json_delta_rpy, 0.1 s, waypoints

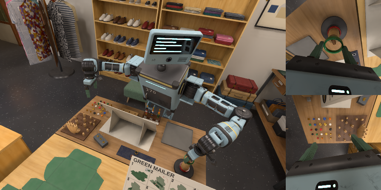R 434 -387 1056, 0 0 -100, 92 39 0, 110. L 431 411 916, -7 -16 -98, 89 -46 1, 61. Base. Camera 992 329 1703, -71 -36 -60, -52 85 10

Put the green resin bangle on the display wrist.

{"right": {"position": {"x": -0.2, "y": -0.2, "z": 0.1}, "rotation": {"roll": 0.0, "pitch": -0.2, "yaw": -0.1}}, "left": {"position": {"x": 0.8, "y": -0.8, "z": -21.7}, "grip": 0.46}, "base": {"forward": 0.4, "left": 0.5, "turn_left": 0.0}}
